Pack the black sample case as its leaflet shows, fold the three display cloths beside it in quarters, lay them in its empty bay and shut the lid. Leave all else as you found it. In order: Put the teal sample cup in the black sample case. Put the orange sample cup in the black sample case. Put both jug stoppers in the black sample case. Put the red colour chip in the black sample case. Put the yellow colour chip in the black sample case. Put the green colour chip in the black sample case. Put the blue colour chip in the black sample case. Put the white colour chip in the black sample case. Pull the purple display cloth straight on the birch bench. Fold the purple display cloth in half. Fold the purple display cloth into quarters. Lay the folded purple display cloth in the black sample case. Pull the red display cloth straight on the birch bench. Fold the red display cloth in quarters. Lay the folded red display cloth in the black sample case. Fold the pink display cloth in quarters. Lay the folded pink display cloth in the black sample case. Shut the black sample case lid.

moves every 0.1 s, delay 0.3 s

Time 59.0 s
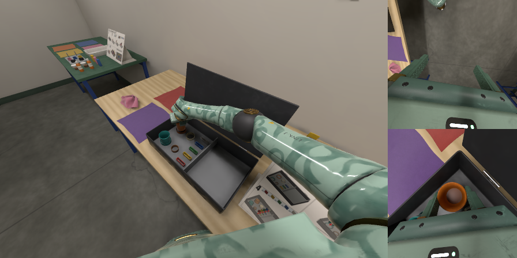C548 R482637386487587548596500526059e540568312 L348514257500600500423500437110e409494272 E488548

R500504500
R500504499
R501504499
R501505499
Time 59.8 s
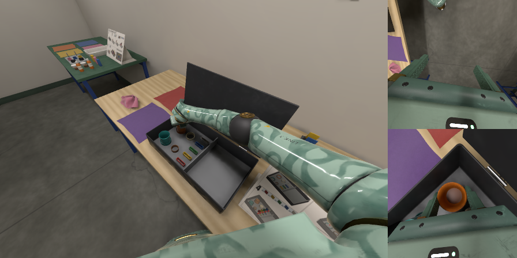C548 R482642386486587548596500526059e537571311 L348514257500600500423500437110e409494272 E488548

hold
hold
R501499499
hold
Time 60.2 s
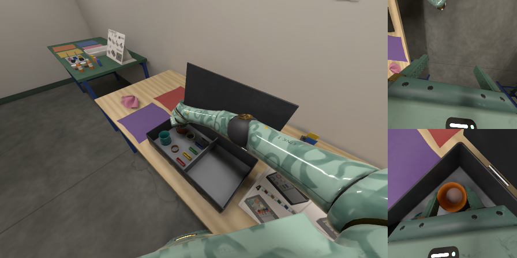C548 R482642386487586549596500527059e537570311 L348514257500600500423500437110e409494272 E488548

hold
R500500499500500500513
hold
hold
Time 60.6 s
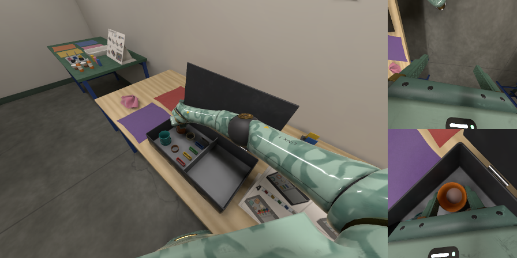C548 R482642386487586548596500526059e537570311 L348514257500600500423500437110e409494272 E488548

hold
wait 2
R501496500
R501492500
R501486501
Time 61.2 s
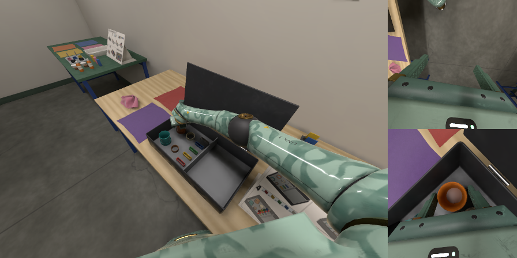C548 R482642385487586548596500526072e537571311 L348514257500600500423500437110e409494272 E488548

R500481500
R500474499
R501469496499500500500
R502463492
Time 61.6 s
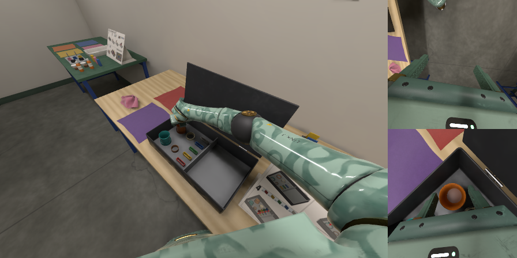C548 R482637386487586549596500527072e541568313 L348514257500600500423500437110e409494272 E488548

R503460488498500500500
R504459483497501500500
R505459478497501499500
R506459474497500499500
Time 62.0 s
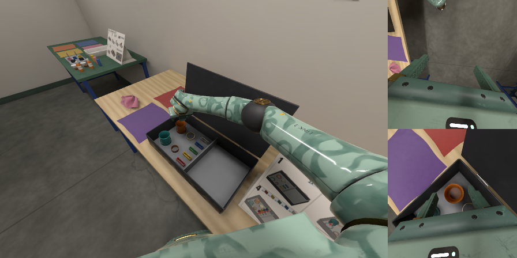C548 R482622383487587548596500527072e549559317 L348514257500600500423500437110e409494272 E488548

R507459471496500499500
R510461469496500499500
R514464468496500499500
R519469468495500499500
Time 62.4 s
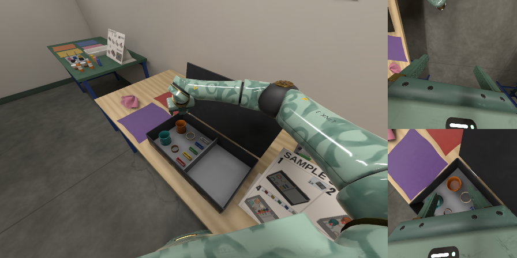C548 R485604372488589544597500526072e558548320 L348514257500600500423500437110e409494272 E488548

R524473469495500499500
R530477470495500498500
R535481469495500498500
R538484469495499498500
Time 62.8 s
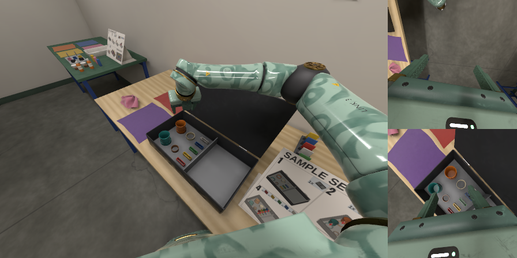C548 R493590358488591540596501526072e569539320 L348514257500600500423500437110e409494272 E488548

R540486469494499499500
R541486469494499499500
R541487470495500498500
R538488471495500498500
